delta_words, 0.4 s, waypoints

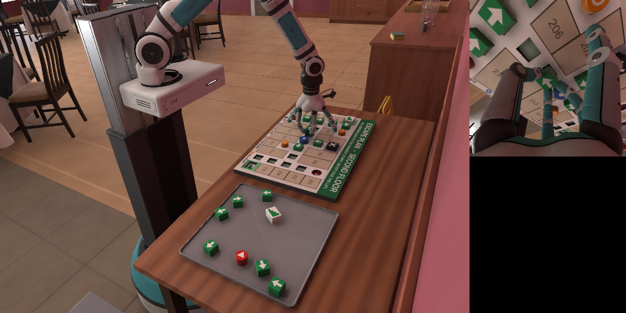R 235 639 1123, 0 100 0, -52 0 -86, 29, tips 0 -23 147, 89 -29 145, 14 18 146, -13 18 146, -96 -31 142. Base. Camera 689, -5 55 83, 100 9 0

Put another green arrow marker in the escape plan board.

R left 1 down 15 close 15t500513494i500500500m497491496r504488494l500500500 B500500500
